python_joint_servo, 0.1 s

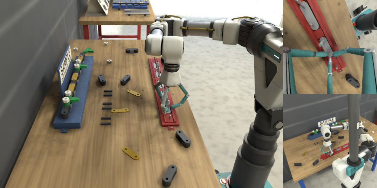R joints 89 39 -80 114 -93 97 137, 432 -72 10, -1 1 -100, -46 89 1, 19, tips 0 -16 167, 14 8 168, -14 8 168. Torso joints 271. Base. Camera 713 795 666, -16 -83 -53, -98 17 3
arm.servo_j([1.546, 0.680, -1.405, 1.989, -1.624, 1.688, 2.387])
arm.gripper.move(0.019)
arm.move_thumb(0.000, -0.016, 0.167)
arm.move_index(0.014, 0.008, 0.168)
arm.move_middle(-0.014, 0.008, 0.168)
torso.move(0.271)
base.move(0.000, 0.000, 0.000)

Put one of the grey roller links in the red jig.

arm.servo_j([1.557, 0.679, -1.397, 1.989, -1.610, 1.699, 2.389])
arm.gripper.move(0.020)
arm.move_middle(-0.014, 0.008, 0.167)
